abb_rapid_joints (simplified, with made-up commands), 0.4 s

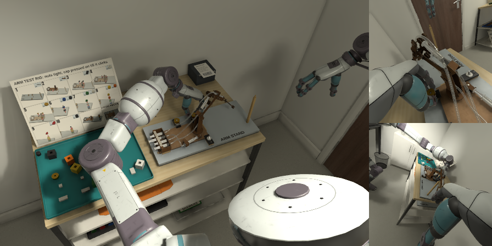R joints -22 127 52 65 149 -82 -83, 804 -449 223, 0 0 -100, 9 100 1, 119, tips 21 -14 152, 30 130 154, 6 130 155. L joints 114 32 -72 71 106 -72 -33, 864 74 61, -17 -6 -98, -32 95 0, 18, tips 24 -37 153, 34 -75 154, 9 -74 153. Torso joints 291. Base. Camera -36 240 1015, 66 -9 -75, -10 -99 4
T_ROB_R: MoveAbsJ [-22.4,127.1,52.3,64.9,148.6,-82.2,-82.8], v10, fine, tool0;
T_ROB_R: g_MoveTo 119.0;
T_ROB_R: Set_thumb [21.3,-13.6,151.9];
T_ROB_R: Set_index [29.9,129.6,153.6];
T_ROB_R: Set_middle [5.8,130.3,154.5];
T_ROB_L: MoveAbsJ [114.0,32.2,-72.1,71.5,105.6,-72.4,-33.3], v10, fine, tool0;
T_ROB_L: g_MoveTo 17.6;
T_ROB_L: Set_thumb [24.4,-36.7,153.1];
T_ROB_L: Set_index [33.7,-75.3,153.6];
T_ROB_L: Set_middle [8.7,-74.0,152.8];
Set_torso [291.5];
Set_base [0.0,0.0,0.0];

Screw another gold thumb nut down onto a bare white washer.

T_ROB_R: Set_thumb [21.2,-13.5,151.9];
T_ROB_R: Set_index [30.0,129.5,153.6];
T_ROB_R: Set_middle [5.7,130.2,154.5];
T_ROB_L: MoveAbsJ [115.2,27.9,-72.2,63.5,110.7,-80.6,-47.7], v80, fine, tool0;
T_ROB_L: g_MoveTo 19.3;
T_ROB_L: Set_thumb [24.4,-35.7,153.1];
T_ROB_L: Set_index [32.5,-76.3,153.4];
T_ROB_L: Set_middle [8.7,-75.1,152.6];
Set_base [-0.1,0.0,0.0];
